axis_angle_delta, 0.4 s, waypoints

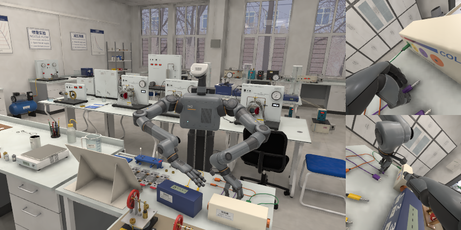R 632 2 112, 7 16 -99, 38 91 17, 26, tips 58 103 74, 33 143 97, 6 149 106, -22 144 97. L 574 240 18, 3 -2 -100, -30 -95 1, 25, tips 17 -26 124, 25 -67 124, 6 -67 125, -13 -40 67. Base. Camera 1740 154 780, -94 -20 -26, -21 98 2

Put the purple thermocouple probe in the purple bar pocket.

right position: -0.1 0.0 0.0; gripper: 2.6; thumb: 0.0 0.0 0.0; index: 0.0 0.0 0.0; middle: 0.0 0.3 -0.4; ring: 0.0 0.0 0.0
left position: 0.0 0.0 -0.7; rotation: -0.80 -0.19 -0.57 0.1; thumb: 0.0 0.0 0.0; index: 0.0 0.0 0.0; middle: 0.0 -0.1 0.0; ring: 0.0 0.0 -0.1
